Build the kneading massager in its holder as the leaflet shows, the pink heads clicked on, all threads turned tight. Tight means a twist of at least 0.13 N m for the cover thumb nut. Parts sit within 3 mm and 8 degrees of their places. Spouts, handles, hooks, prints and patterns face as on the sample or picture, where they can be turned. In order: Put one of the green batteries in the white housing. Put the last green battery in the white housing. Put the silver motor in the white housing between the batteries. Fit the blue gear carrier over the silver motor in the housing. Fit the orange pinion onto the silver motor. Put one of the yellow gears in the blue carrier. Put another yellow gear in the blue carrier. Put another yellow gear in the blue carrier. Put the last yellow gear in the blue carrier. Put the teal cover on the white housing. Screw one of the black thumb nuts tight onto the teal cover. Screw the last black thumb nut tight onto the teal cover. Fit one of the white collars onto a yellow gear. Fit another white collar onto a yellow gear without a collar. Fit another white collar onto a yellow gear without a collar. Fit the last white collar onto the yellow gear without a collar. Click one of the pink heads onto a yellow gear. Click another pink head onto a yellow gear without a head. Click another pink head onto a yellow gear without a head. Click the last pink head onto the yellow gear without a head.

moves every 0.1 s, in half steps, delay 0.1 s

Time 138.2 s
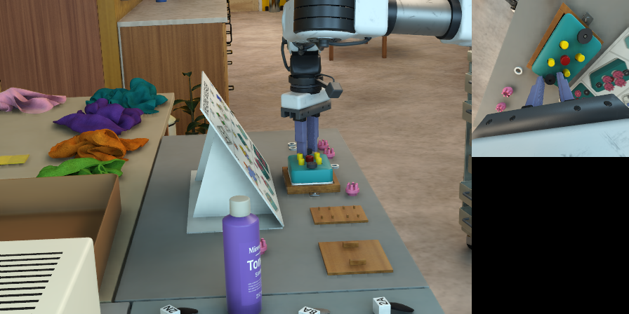C516 R532610622500600499450499413026e532527535

R500500500500386500500e500502500
R500500500500386502500
R500500500500386502500
R500500500500386500500
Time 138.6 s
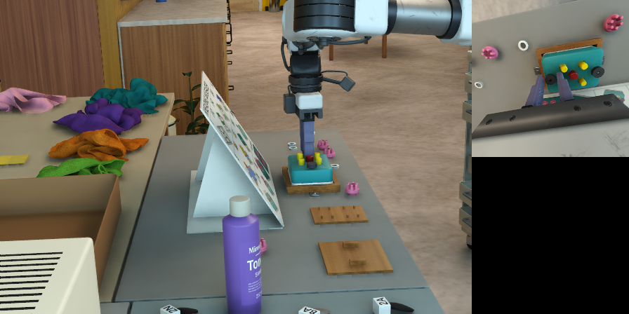C516 R532610622500600499528499404026e532526535

R500502500500386500500
R500502500500384500500
R500500500500386500500
R500498500500386500500
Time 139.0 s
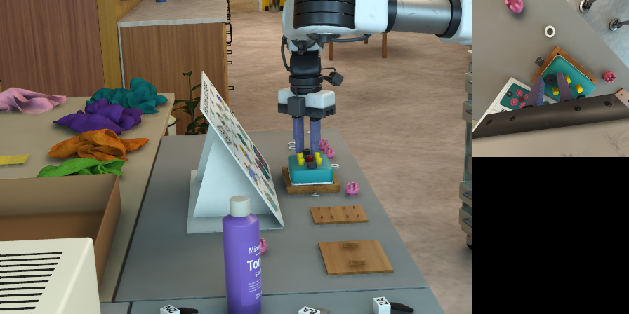C516 R532610622501600499589499454026e532525536

R500500500498386502500
R500500500498386502500
R500500500500386502500
R500500500500386500500
